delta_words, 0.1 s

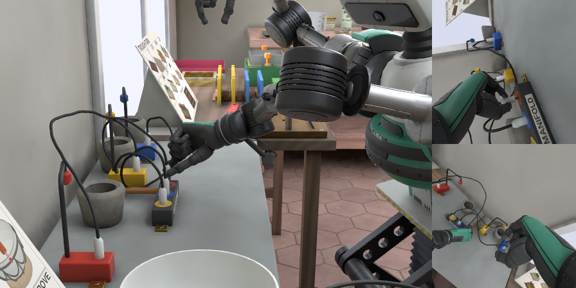R -4 120 1271, 0 100 0, -98 0 -18, 16, tips 15 25 124, 16 68 126, 6 44 74, -10 41 66, -21 39 60. L -99 422 1152, -77 56 -31, 38 0 -93, 1, tips 16 -35 124, 16 -59 125, 7 -44 63, -10 -43 57, -22 -41 51. Base. Camera 1343, 0 30 95, 100 1 0

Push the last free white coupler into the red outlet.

R right 0 close 1t500500500i499500500m500500500r500499499l500500500 L down 8 near 2 tipaway 0 close 1t504473489i505528486m500500500r500500500l500500500 B500500500
